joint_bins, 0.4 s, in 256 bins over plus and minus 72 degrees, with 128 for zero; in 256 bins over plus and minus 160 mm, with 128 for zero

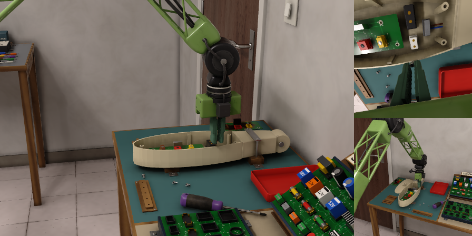R joints 6 45 93 0 42 77, 917 -97 881, 0 0 -100, 99 11 0, 8. Torso joints 594. Base. Camera 583 -1249 1414, 18 92 -36, 98 -19 0

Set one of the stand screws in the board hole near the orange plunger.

125 128 137 128 119 140 13 128 128 128 128
